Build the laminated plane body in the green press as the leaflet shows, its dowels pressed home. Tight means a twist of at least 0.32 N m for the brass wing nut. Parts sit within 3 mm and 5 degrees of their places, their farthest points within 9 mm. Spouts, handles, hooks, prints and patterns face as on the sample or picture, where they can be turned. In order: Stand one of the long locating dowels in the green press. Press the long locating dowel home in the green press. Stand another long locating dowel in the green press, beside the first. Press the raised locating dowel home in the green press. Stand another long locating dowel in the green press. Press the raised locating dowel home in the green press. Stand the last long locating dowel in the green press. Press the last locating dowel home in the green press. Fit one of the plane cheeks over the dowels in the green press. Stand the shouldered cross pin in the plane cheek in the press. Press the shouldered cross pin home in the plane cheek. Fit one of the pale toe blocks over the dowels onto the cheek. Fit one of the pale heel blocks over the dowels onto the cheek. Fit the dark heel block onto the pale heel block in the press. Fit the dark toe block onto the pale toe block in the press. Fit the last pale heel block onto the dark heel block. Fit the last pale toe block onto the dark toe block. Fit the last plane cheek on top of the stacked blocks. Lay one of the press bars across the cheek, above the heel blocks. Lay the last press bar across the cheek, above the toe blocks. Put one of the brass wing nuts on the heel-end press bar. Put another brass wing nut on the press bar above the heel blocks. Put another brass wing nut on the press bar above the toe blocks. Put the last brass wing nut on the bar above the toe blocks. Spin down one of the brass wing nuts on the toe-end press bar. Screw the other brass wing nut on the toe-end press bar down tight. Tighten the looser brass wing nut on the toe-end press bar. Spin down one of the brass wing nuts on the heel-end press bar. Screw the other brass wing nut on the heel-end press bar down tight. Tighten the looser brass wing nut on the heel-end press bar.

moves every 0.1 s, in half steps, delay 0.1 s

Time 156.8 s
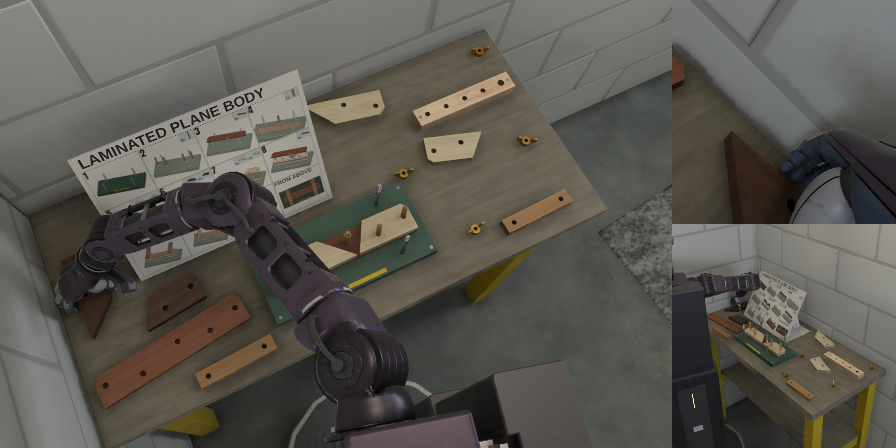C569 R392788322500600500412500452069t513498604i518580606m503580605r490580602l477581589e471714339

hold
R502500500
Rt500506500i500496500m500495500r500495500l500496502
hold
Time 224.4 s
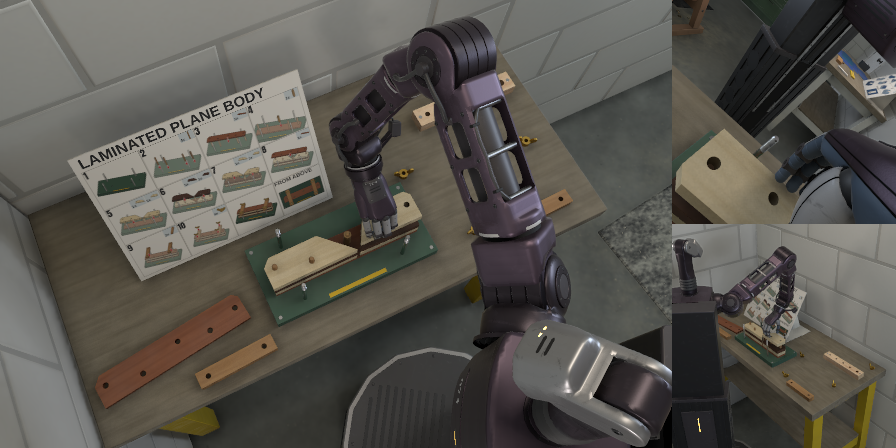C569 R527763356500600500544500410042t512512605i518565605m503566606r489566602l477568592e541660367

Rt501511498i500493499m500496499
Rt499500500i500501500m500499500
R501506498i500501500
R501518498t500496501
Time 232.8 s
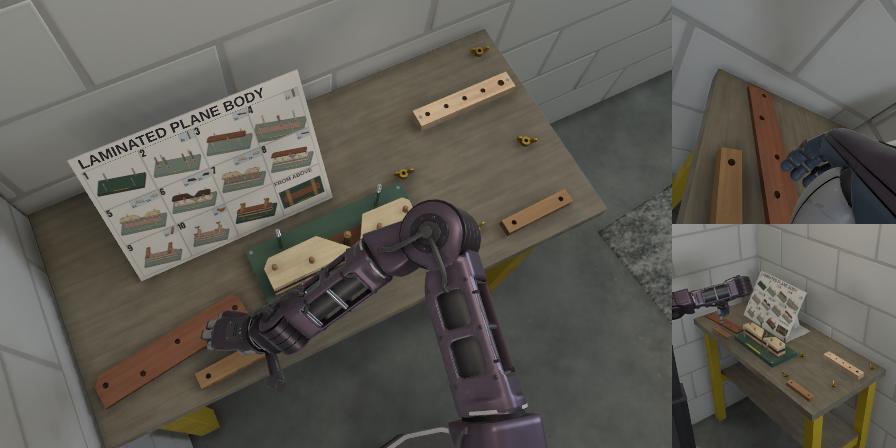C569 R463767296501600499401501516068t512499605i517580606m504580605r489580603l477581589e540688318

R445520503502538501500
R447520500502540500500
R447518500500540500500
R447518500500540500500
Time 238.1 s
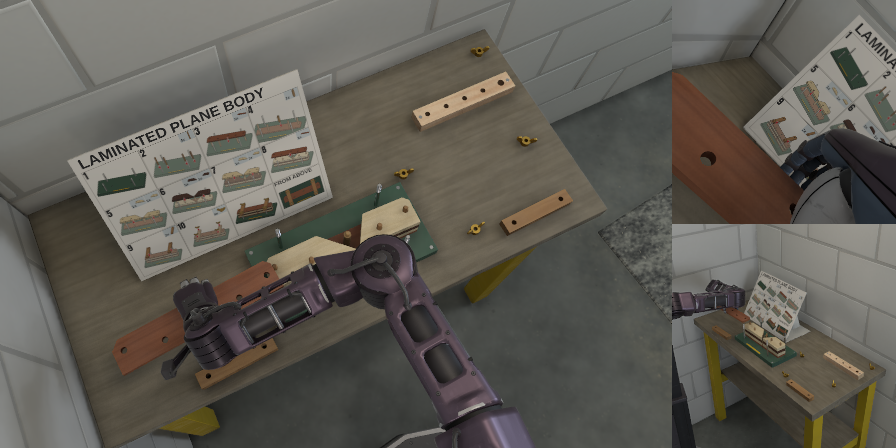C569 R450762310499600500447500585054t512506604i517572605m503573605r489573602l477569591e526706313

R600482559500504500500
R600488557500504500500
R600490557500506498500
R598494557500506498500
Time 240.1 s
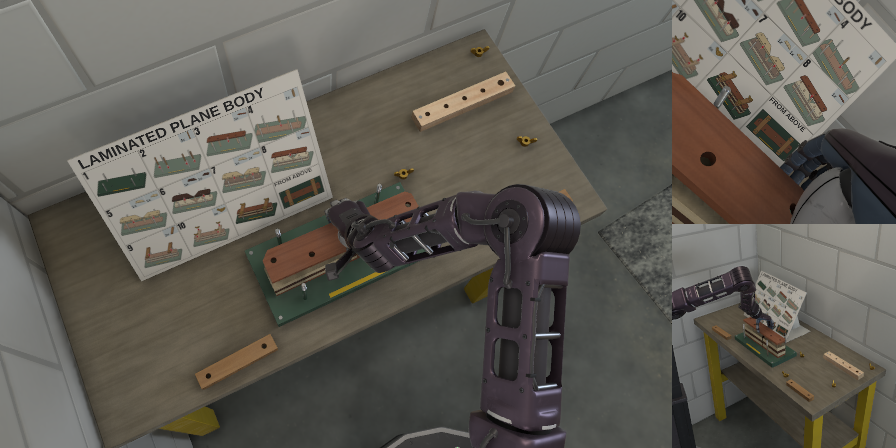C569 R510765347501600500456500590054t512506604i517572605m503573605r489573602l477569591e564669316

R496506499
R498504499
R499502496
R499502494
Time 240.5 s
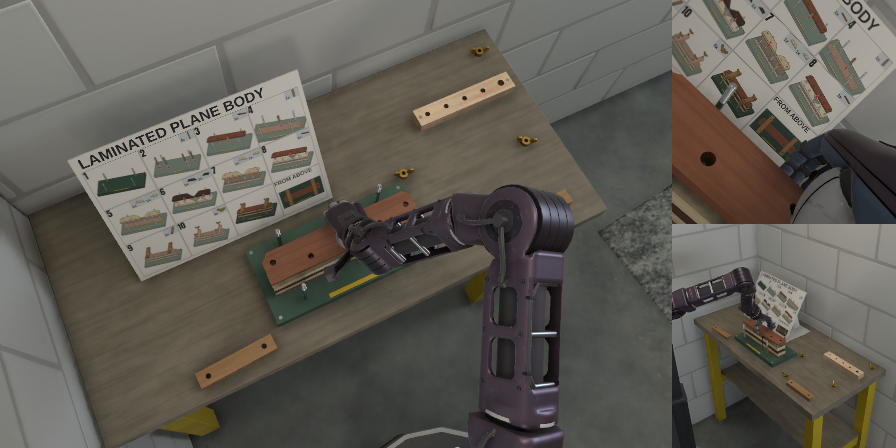C569 R509766347502600501454500589054t512506604i517572605m503573605r489573602l477569591e563671316

R501500494
R501500496
R502500500
R502500500
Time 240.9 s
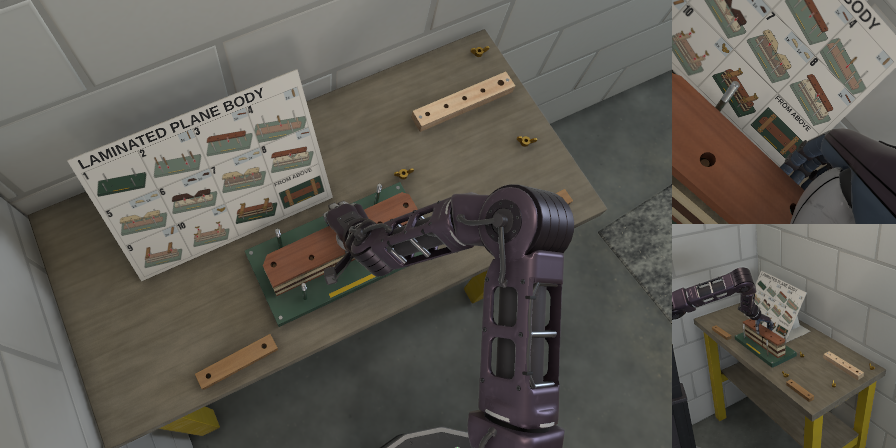C569 R509767346502600501454500589054t512506604i517572605m503573605r489573602l477569591e563671316

R500500500
R498500500
R498504499
R500508498500502500500i500489500m501494500
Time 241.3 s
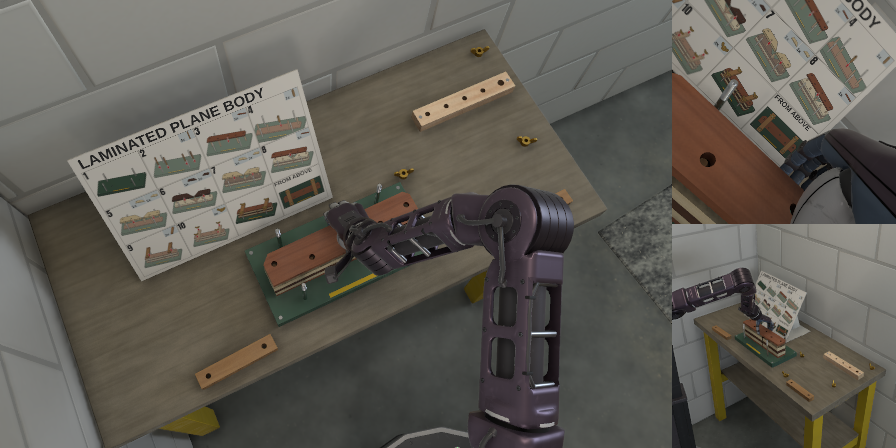C569 R509767347502600501454500589054t512506604i517572605m503572605r489572602l477569591e563672316

R500510498
hold
R500504498
hold
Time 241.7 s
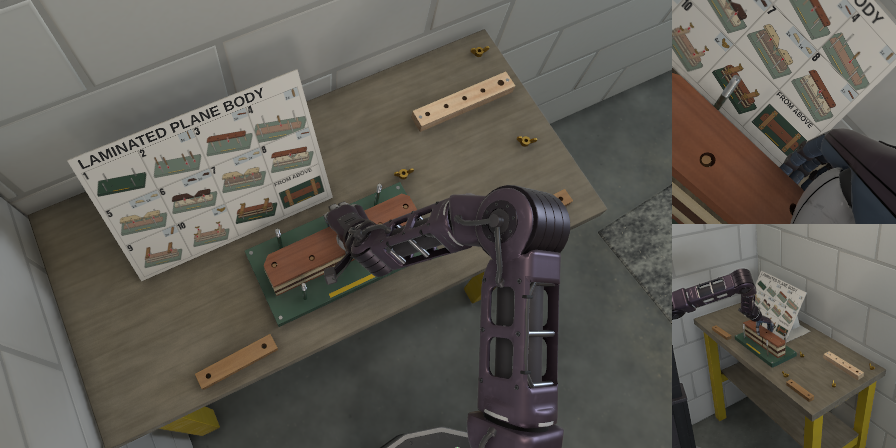C569 R509769347502600501455500589054t512506604i518572605m504573605r489573602l477569591e562673317

hold
Rt500511500i500494500m500497500r500498500
Rt500499500i500499500m500499500r500499500
Rt500498500i500502500m500502500r500502500l500502500
Rt500496500i500504500m500504500r500505500l500503500
Rt500495500i500506500m500506500r500507500l500511498
Rr500504500
Rt500498500i500502500m499502500l500507499
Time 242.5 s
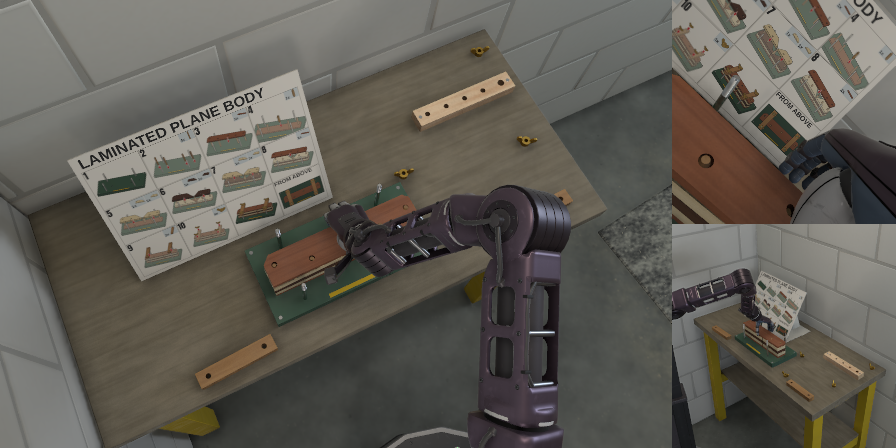C569 R510768347502600501455500589064t512501604i518577606m504577606r489578602l477576591e562673317

hold
R499494496
R499486496t501501500
R500478498
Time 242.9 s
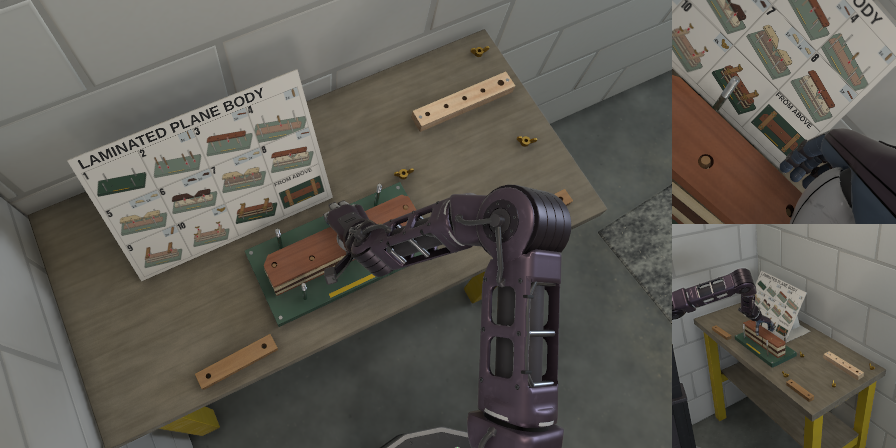C569 R510768347502600501455500589066t512500604i518578606m503579606r489579602l477580590e562672317

R500478498
R490484494t500503501i500499500r500498500l500498501
R474494486t500510501i500495501m500497500
R453498476t500505500i500496500m500495500r500495500l500497501
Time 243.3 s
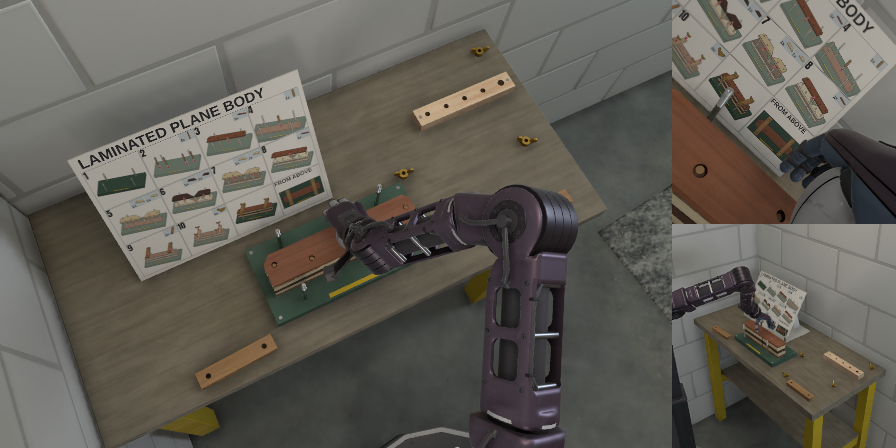C569 R508764346502600501455500589064t513501605i518578606m503579606r489578602l477579590e563670316

R437500467500502500500t500502500l500497501
R427500462t500500499i500499499m500495499r500495500l500496501
R423500459500502502500t500502500i500497500m500495500r500496500l500495501
R425500460i500496500m500495500r500495500l500494500
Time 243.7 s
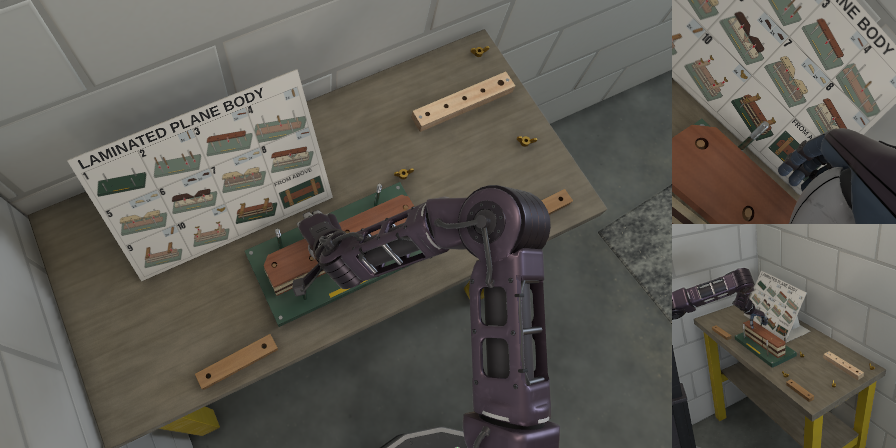C569 R496764340502600501456500590055t513506605i518574605m503573605r489573602l477575591e557674317

R425500462t500504500i500495500m500495500r500495500l499495500
R437498467i500496500m500495500r500495500l499496500
R453498476499500502500t500503500i500495500
R474498484t500499500i500499500m501500500
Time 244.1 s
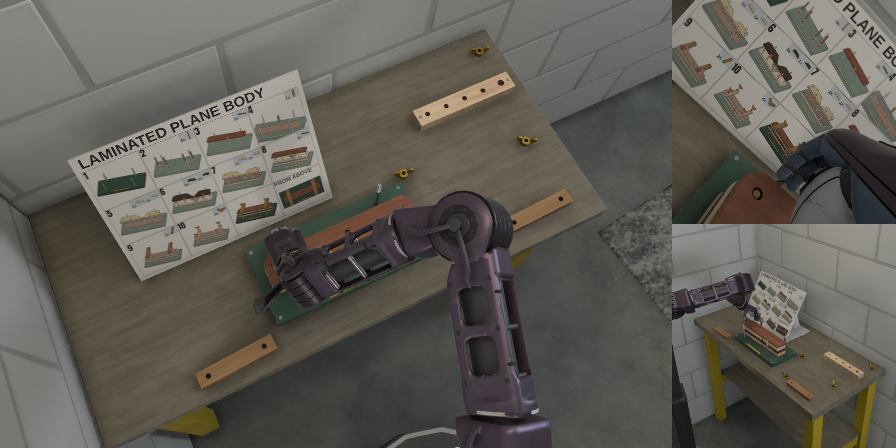C569 R481764333501600501456500590044t513510605i518568606m503566605r489567602l477568592e548683319

Rt500506500i500497500m500499500
R497498497t500503500
R500500498t500507499i500495499m500497499
Rt500502500i500498500m500498500r500498500l500498500
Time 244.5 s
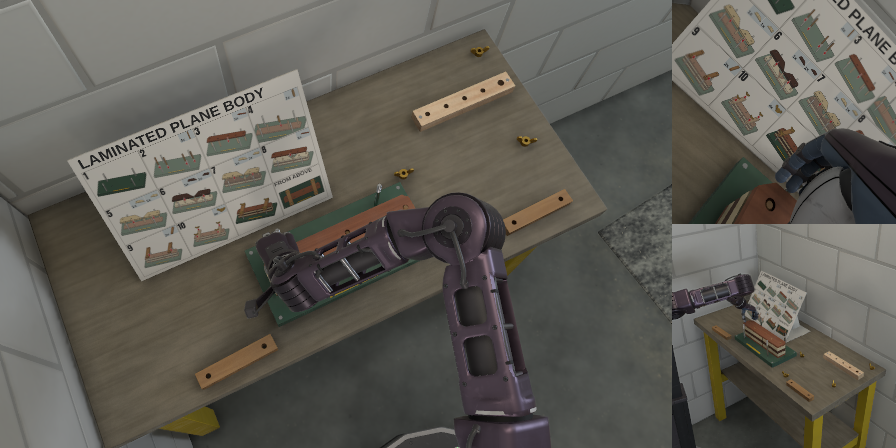C569 R479764332500600500456500590039t513514605i518566606m503565605r489566602l477568592e547684319

Rt500507499i500496500m500498500
R500506498t500499500i500500501
R502520500
R502530500i500501500
R502528500m500501500
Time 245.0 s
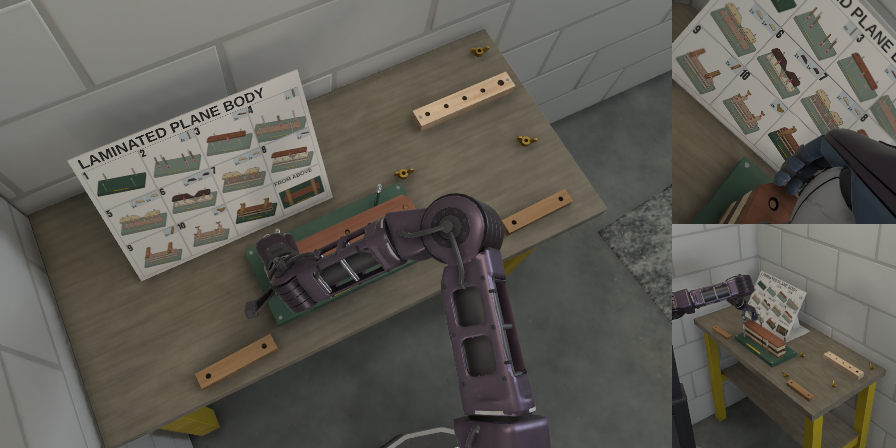C569 R479766332500600500456500590034t513516604i518563606m503563605r489564602l477566592e546685319

R501528498
Ri500501500
R500522500t499499501i500502500
hold
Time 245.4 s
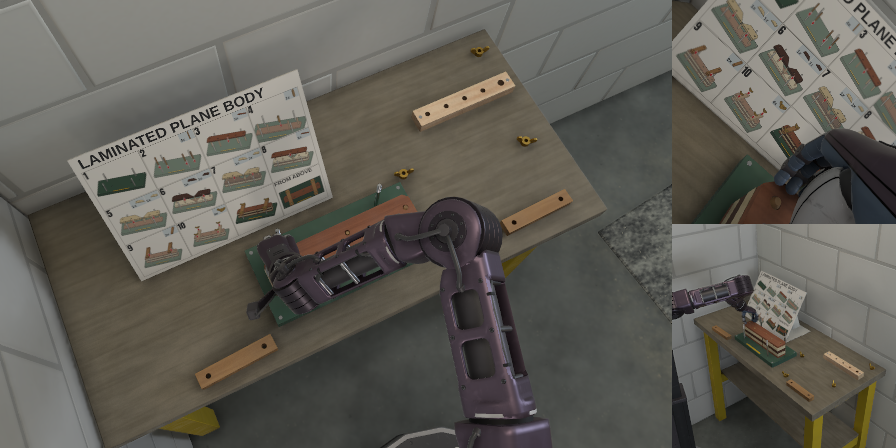C569 R479768332499600501456499590035t513516604i518563605m503563605r489564602l477566592e546686319

Rt499499501m500501501
R501520498t499495501i500505500m500504501r500503500l500503500
R501504498t499494501i500506500m500505501
R499486494r500502500l500502500
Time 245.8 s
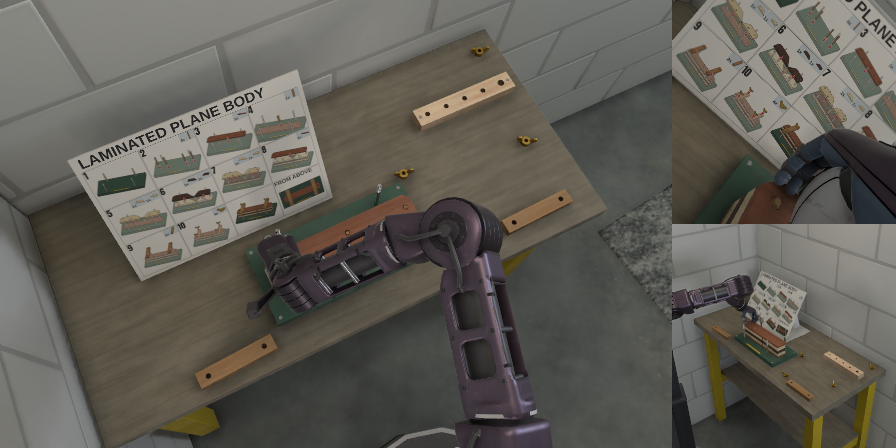C569 R479768332499600500456500590036t513516604i518565605m504564605r489565602l476567592e546686319

R486470468i500501500
R473464437502498500500t500499500i500498500m500501500
R463488410t500502499m500498499
R454520400502496500500
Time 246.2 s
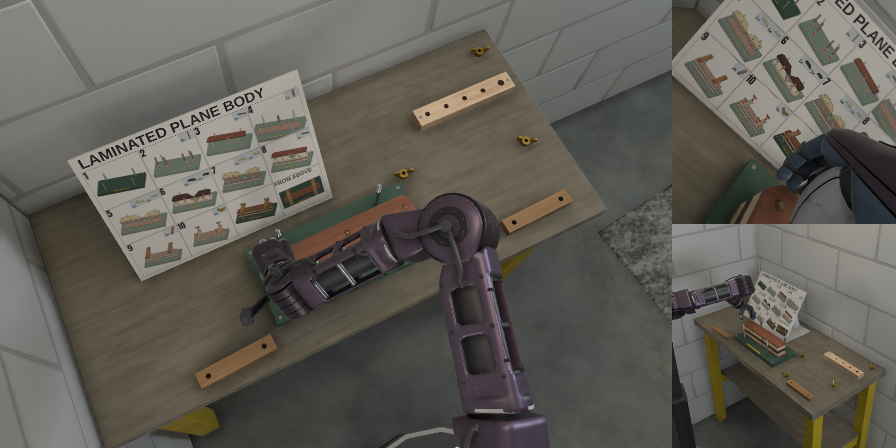C569 R477763327500600500456500590045t512510605i518567605m504568606r489567602l477568592e545686319

R453546402500496500500m500498500
R456554408500496500500
R468548423
R476536440500498500500e452536480
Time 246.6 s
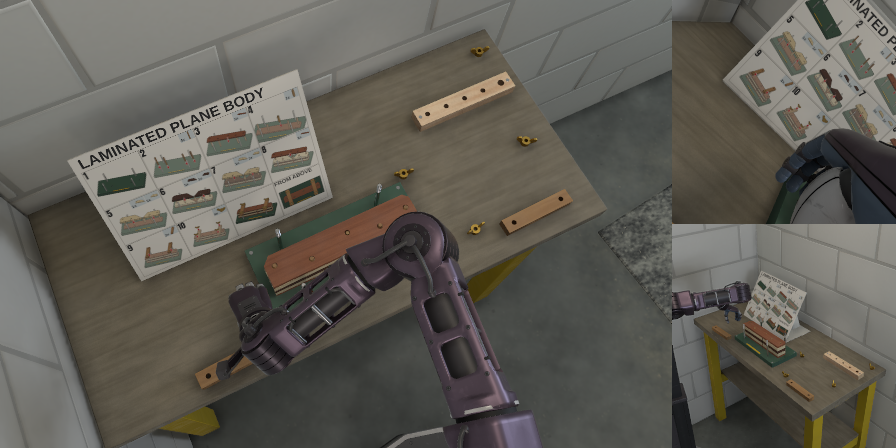C569 R468770307500600501454500589041t512513604i518566605m504566605r489567602l477568592e534700317

R481528453e457514481
R480522457500498502500e457502481
R485522462e463506482
R487516472500498500500e472502486
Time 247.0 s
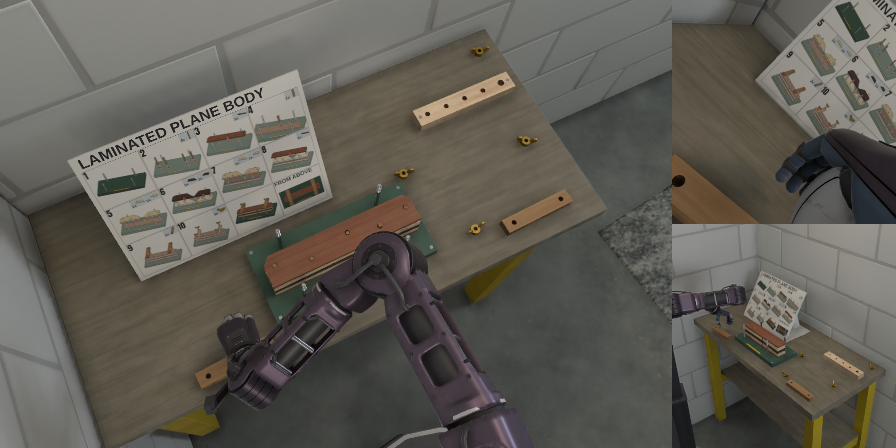C569 R463777297500600501453500588041t512513604i518566605m504566605r489567602l477568592e524706313

R494510483
hold
hold
hold
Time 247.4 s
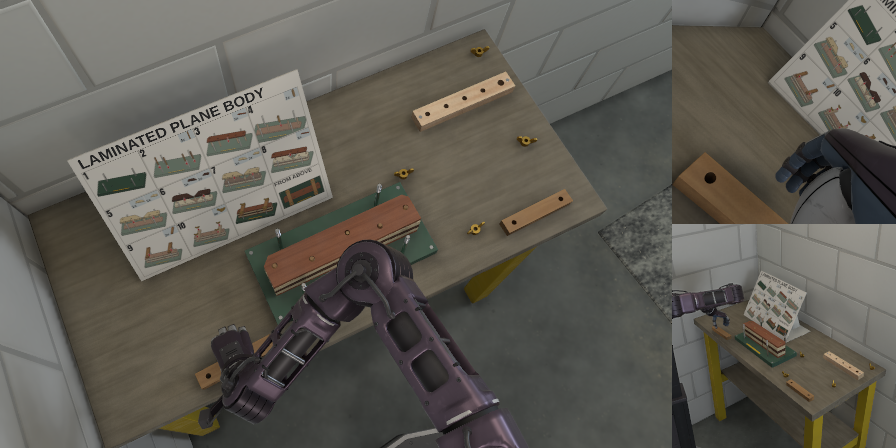C569 R461779293500600501452500588041t512513604i518566605m504566605r489567602l477568592e520706311

hold
hold
R504500499
hold
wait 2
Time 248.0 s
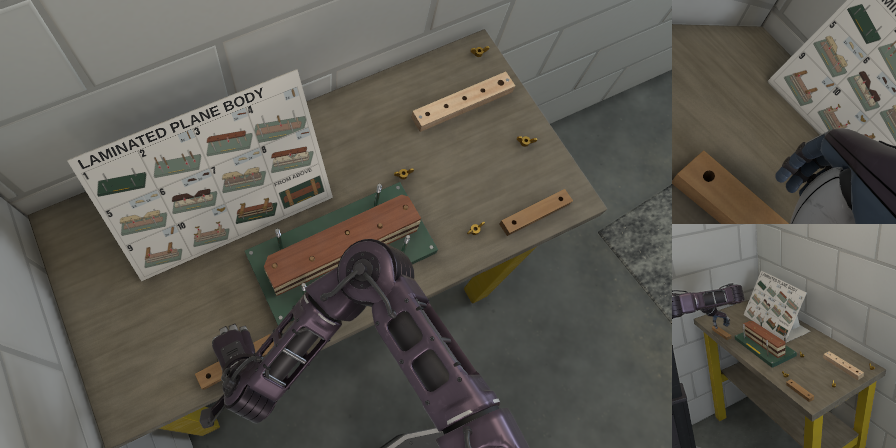C569 R462779293500600501452500588041t512513604i518566605m504566605r489567602l477568592e521706311

R502512500
R502526500
R502534500498500500500
R501534498
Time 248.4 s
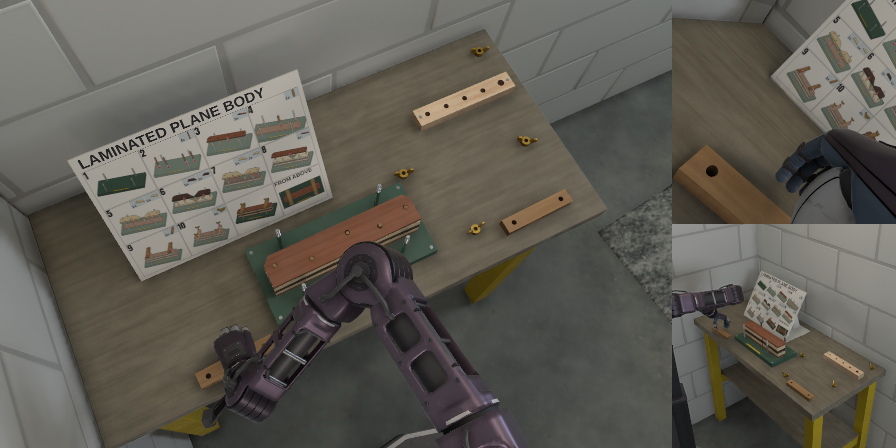C569 R462783293500600501452500588041t512513604i518566605m504566605r489567602l477568592e520707310

R501530498
R501522498
R502512500
hold
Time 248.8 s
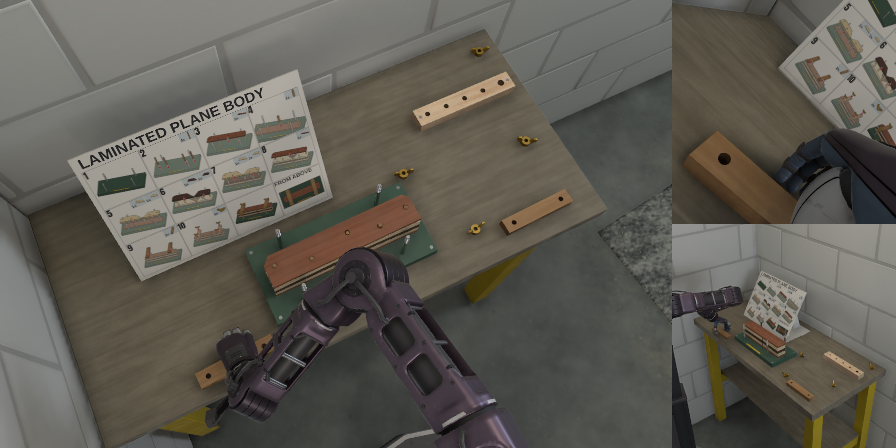C569 R462789293500600500452500588041t512513604i518566605m504566605r489567602l477568592e519710309

hold
Rt500505500i500495500m500495500r500495500l500496500
hold
Ri500495500m500495500r500495500l500496500
Rt500504500i500496500m500495500r500495500l500496500
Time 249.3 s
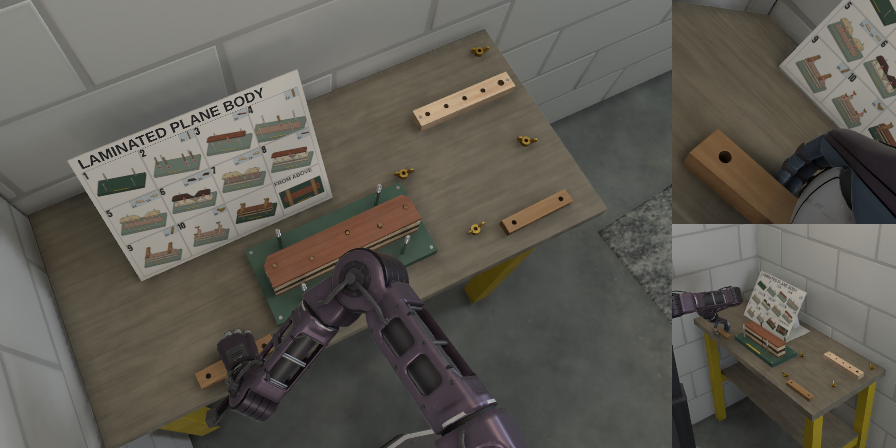C569 R462789293500600500452500588034t513516604i518563605m504562605r489563602l477566592e519710309

Rt500503500i500496500m500495500r500495500l500495500
Rt500503500i500496500m500495500r500495500
Rt500499500i500496500m500500499r500495500l500495500
Rt500501500i500501500m500499500r500495500l500494500
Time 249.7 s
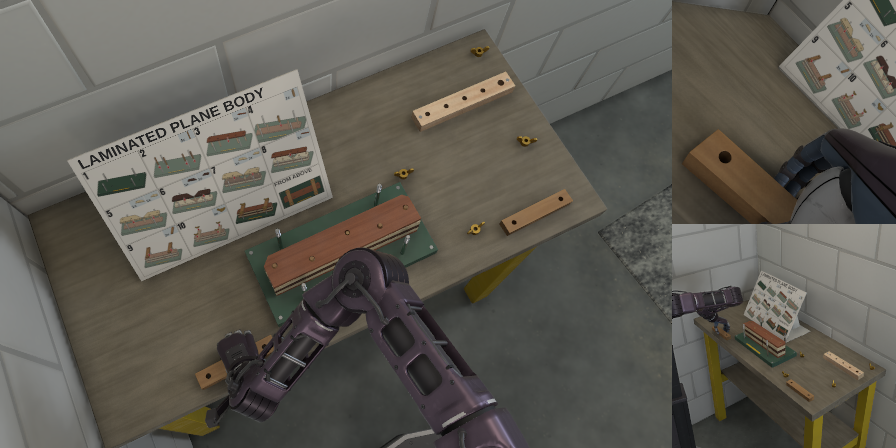C569 R462789293500600500452500588028t513517604i518558605m504558606r489558602l477561592e519710309

Rt501512498i500496499m500497499r500499500
Rt502522494i500491497m500494498r500496499
Rt502528491i499487496m500492497r501495498
Ri499486496
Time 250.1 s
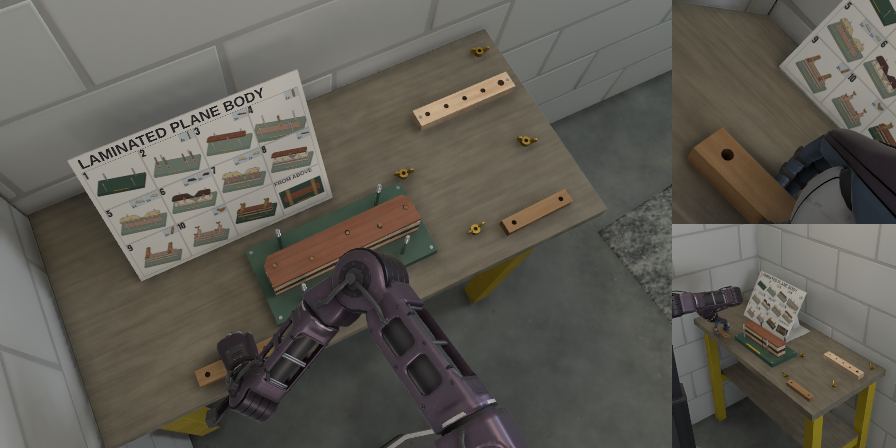C569 R462789293500600500452500588026t513519604i518558605m504557605r489556603l477555592e519710309

Rm500491497l500498500
hold
Rt500525491r500496499
hold
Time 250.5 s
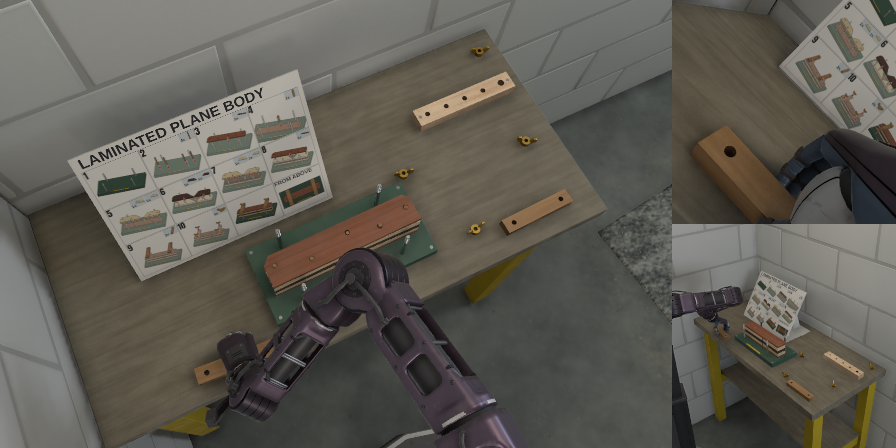C569 R462789293500600500452500588025t514520604i517558605m503556605r490555602l477553592e519710309

R501488498
R501470498500498500500
R505452505500492500500
R512442518500480500500
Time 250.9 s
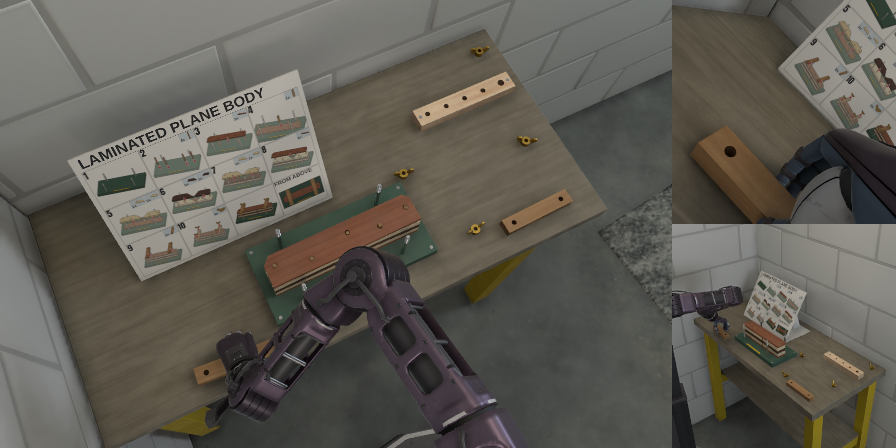C569 R462786293500600500451500587025t514520604i517558605m503557605r489555602l477553592e520709310

R519436528500470502500
R522432534500464502500t499525491i500485495
R523434536500462500500
R523436536500462500500
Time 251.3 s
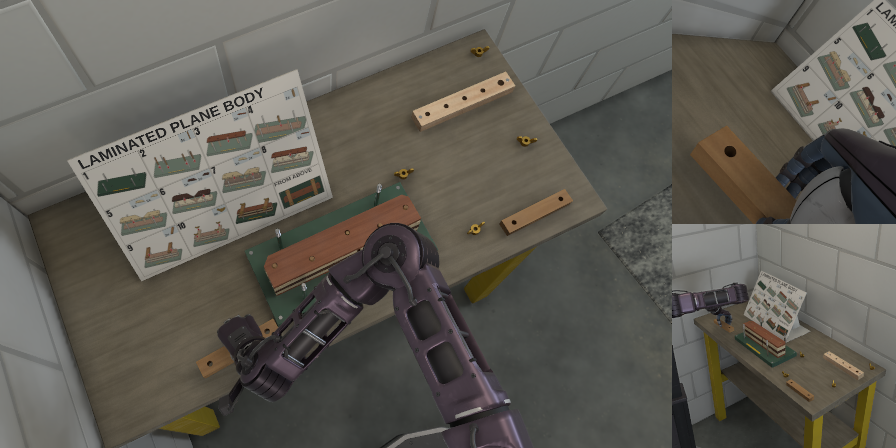C569 R465774298499600500436500577025t514520604i517558605m503557605r489555602l477553592e531701316

R522444534500462500500
R522454534500462500500
R523468536500462500500e568478509
R523478536500462500500t498525491i500486496
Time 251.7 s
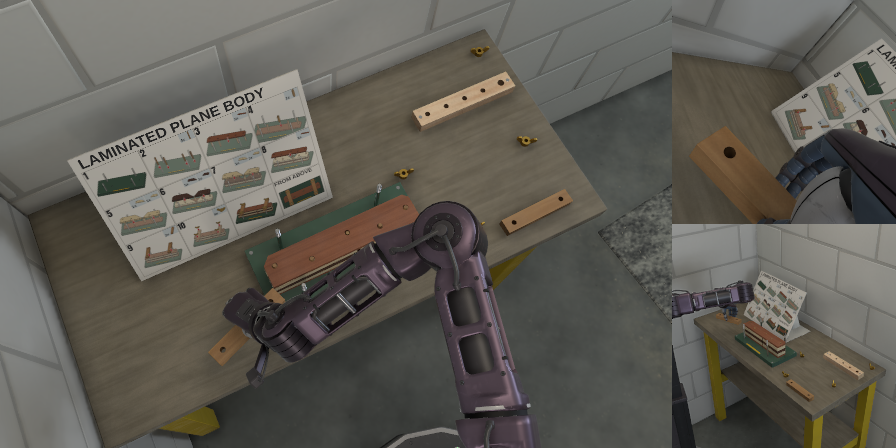C569 R469763306500600500418500557025t514520604i517557605m503556605r489555602l477553592e546693320

R523484536500462500500
R523486536502462500500
R523488536502462500500
R522488534500460498500
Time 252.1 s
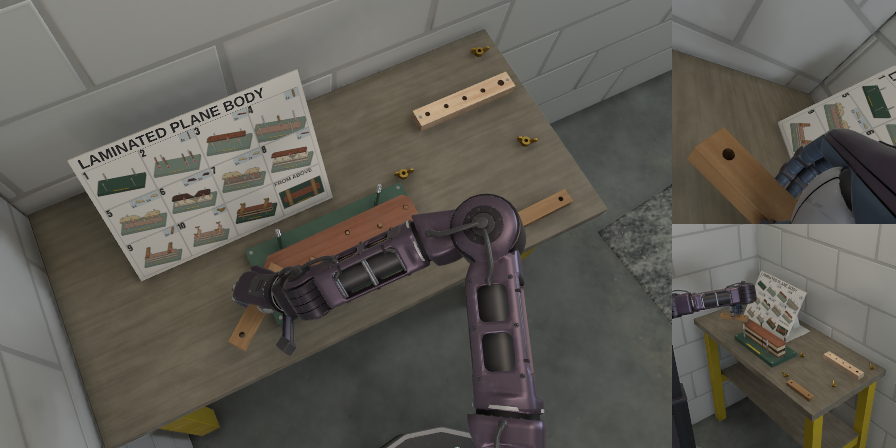C569 R474759314500600500406500533025t512519604i517557605m503556605r489556602l477553592e557689320

R520486534500460498500
R520486534500462500500
R521486536500462502500
R523488536500462500500
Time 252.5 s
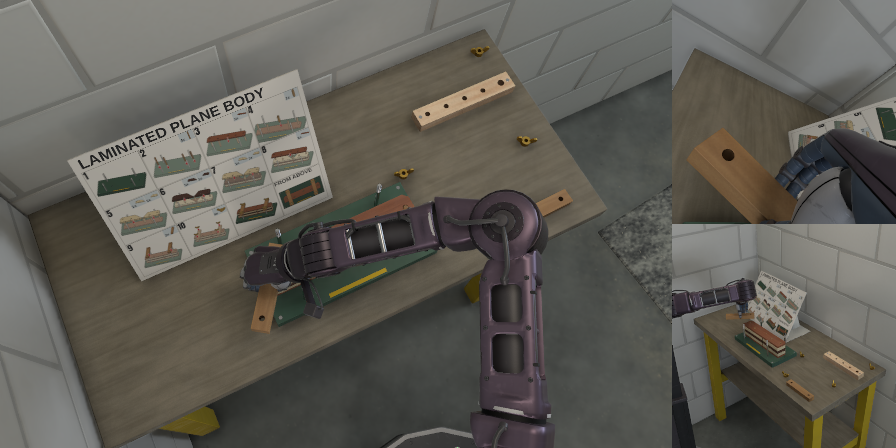C569 R479756321501600499400501506025t512519604i518557605m503556605r489556602l477553592e562683319

R520490532500462500500
R522494532500460500500
R522496532502460500500
R520498532502460500500
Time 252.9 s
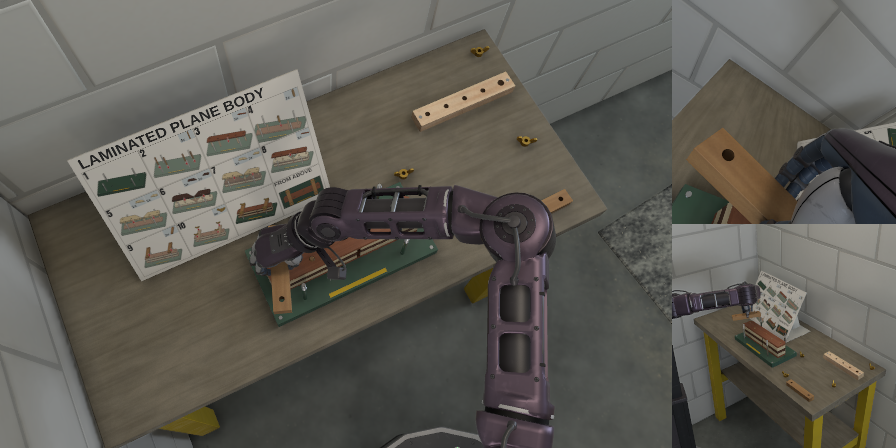C569 R483755329500600499402500480025t512519604i518557605m503556605r489556602l477553592e566688320

R516504525500466500500
R510510516500478500500
R506512507500488500500
R502506501
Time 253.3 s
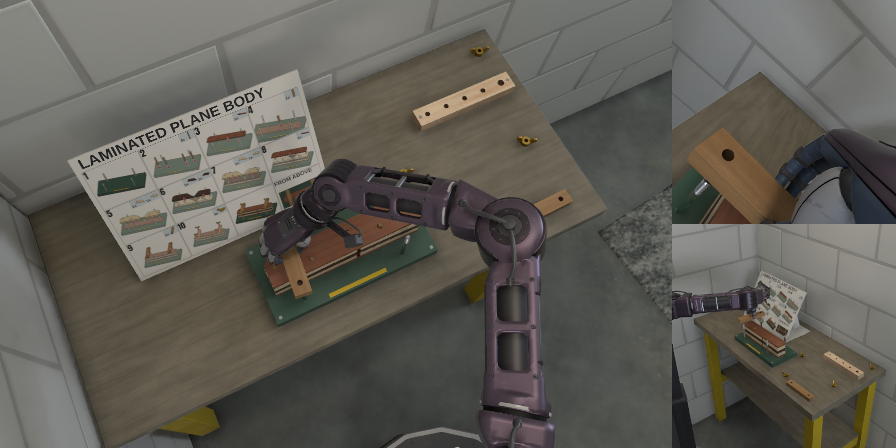C569 R487755335500600499409500458025t512519604i518557605m503556605r489556602l477553592e564693320

Rt501526492
R500498498502500500500
hold
hold
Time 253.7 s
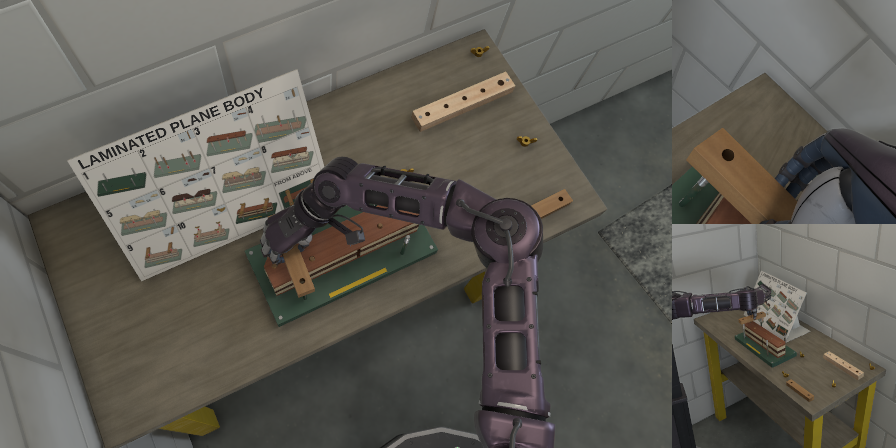C569 R487756335500600499410500456025t512519604i518557605m503556605r489556602l477553592e564693320

R499500496
hold
R499502496500498500500
R497506497500492500500
R495508497502490500500
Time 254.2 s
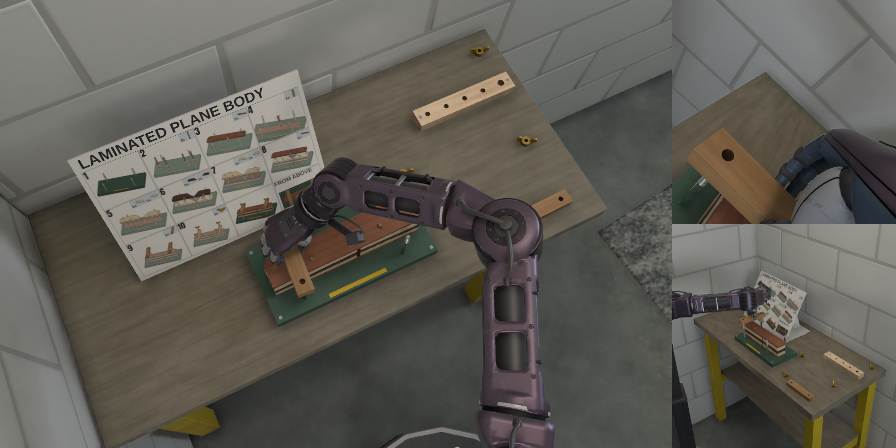C569 R487757335500600500410500456025t512519604i518557605m503556605r489556602l477553592e564693320

R495510497502492500500
R500510498
R501510498500498498500
R501512496
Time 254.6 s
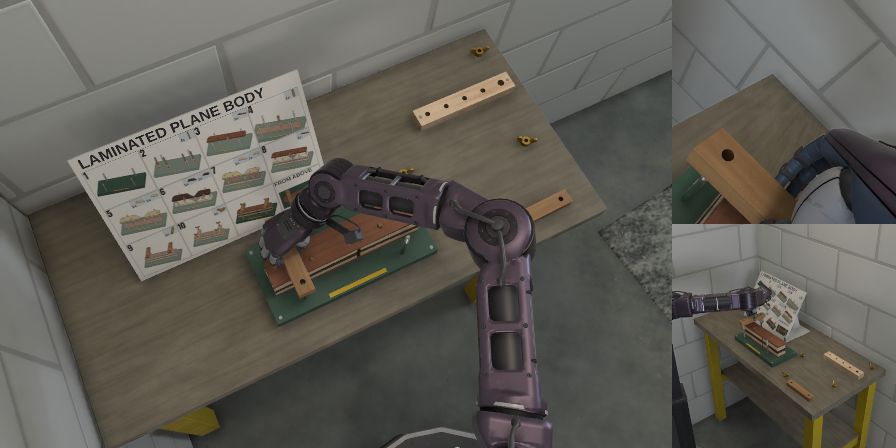C569 R486759335500600500413500451025t512519604i518557605m503556605r489556602l477553592e562695320

R499512496
R500510498
R500510498
R500510498
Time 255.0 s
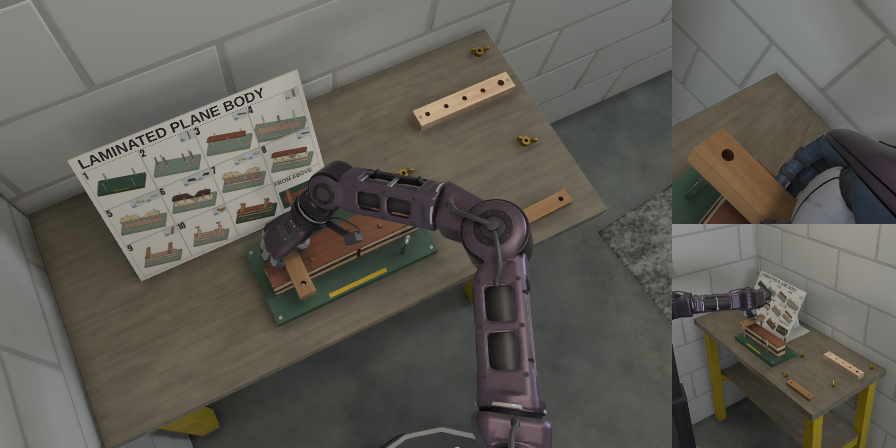C569 R486761335501600500413501451025t512519604i518557605m503556605r489556602l477553592e561695320

R500510498
R500510498
R499512496
R499510496
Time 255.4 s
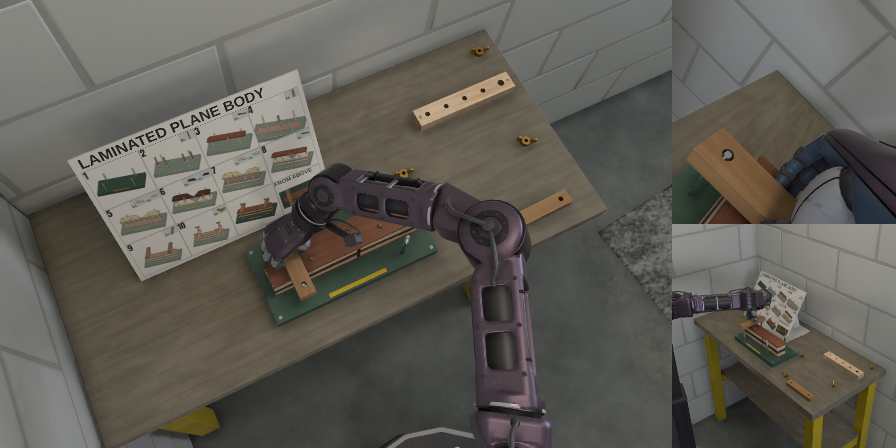C569 R487764335501600500413501451025t512519604i518557605m503556605r489556602l477553592e560696320

R499510496
hold
R500502498
R500498498
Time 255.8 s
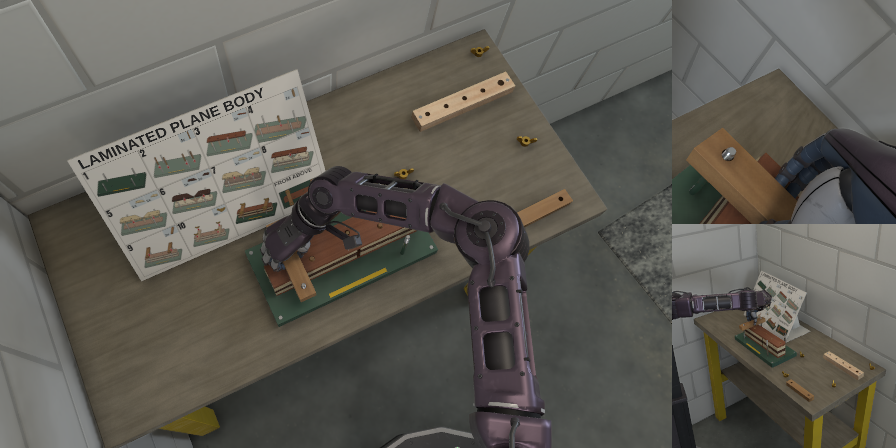C569 R486766335501600500413501451025t512519604i518557605m503556605r489556602l477553592e559696320

hold
hold
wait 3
Rt501515496i500493498m501495498r500498499
Rt500501500i500499500m500499500r500499500
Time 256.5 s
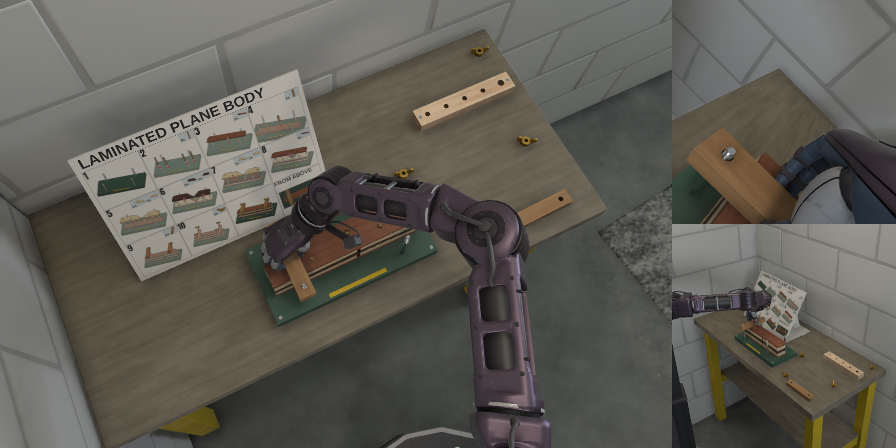C569 R486766335501600500413501451025t512519604i518557605m503556605r489556602l477553592e559696320

Rt500498500i500502500m500502500r500502500l500502500
Rt499496500i500504500m499504500r500504500l500505500
R500500498t500494499i500508500m500508500r500510500l500510500
Ri500508500l500511500
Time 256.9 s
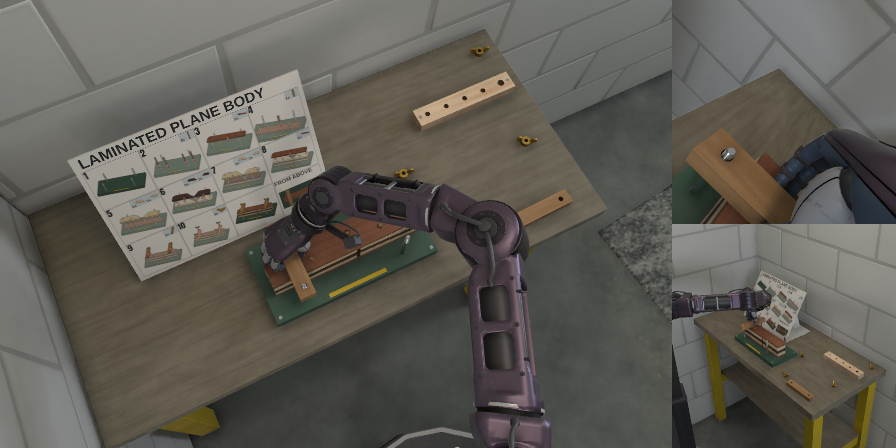C569 R486765335501600500413501451030t513516605i518559605m503558605r489557602l477555592e559696320

Rt500498500i500503500r500505500l500509500
Rt500501500
R499490496
R499470496
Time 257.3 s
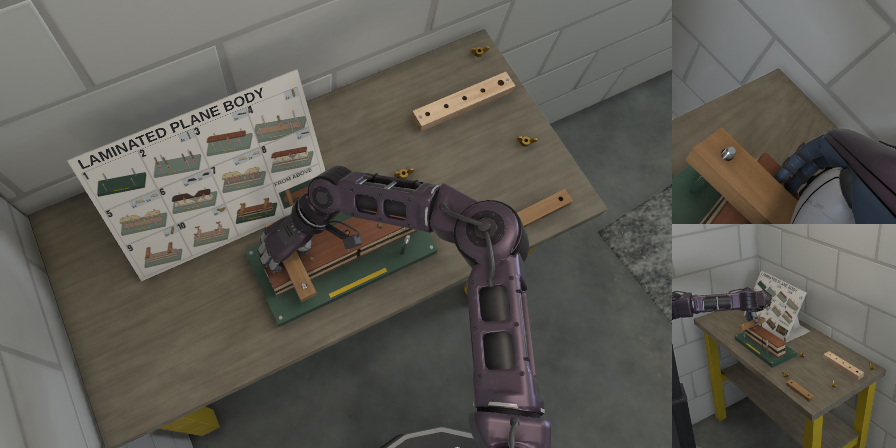C569 R486766335501600500413501451040t513512604i518565605m503565605r489565602l477566592e559696320

R506456492500494500500i500501500l500501500
R518458481500482500500
R530472470500472500500r500501500
R537484465500464500500
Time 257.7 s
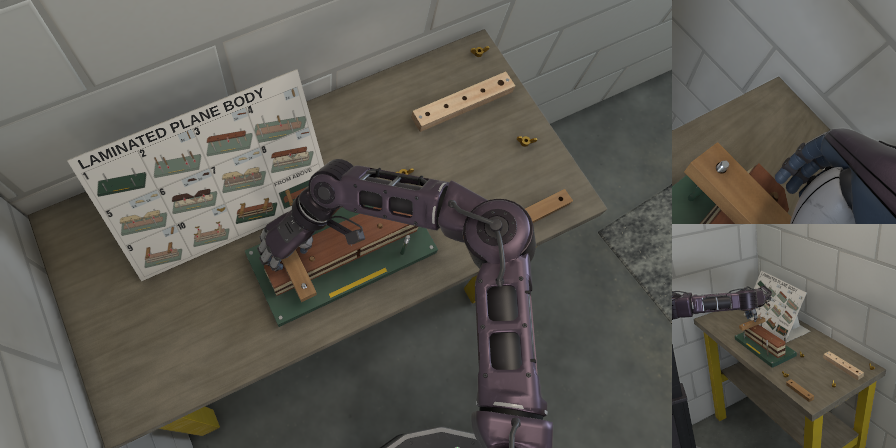C569 R488759334501600500416501446039t513514604i518565605m503565605r489565602l477567592e562695320

R538492462500460500500t500499500m500501500
R540496462500458500500
R538500462500460500500
R540504460498460500500
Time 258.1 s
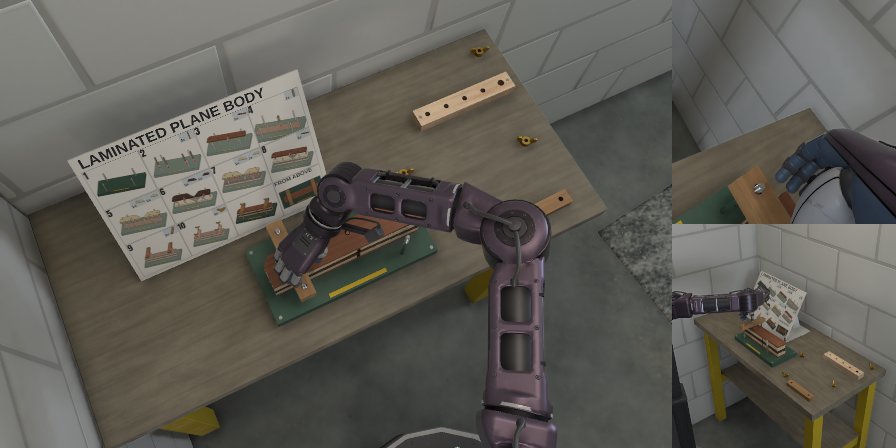C569 R496757327500600501433501426040t513513604i518565605m503566605r489566602l477567592e567694320

R540510460498460499500
R538516462500460498500
R538520462500460500500
R540522462500460500500
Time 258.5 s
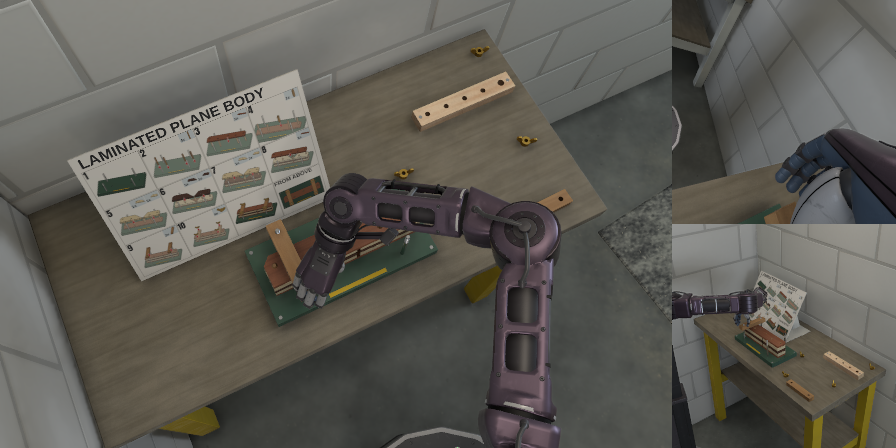C569 R504759319500600500457500410040t513513604i518565605m503566605r489566602l477567592e570694319

R540520462500460500500e500490500
R540522462500460498500e496486501
R538522460500460498500e494482499
R538522460500460498500e488480501
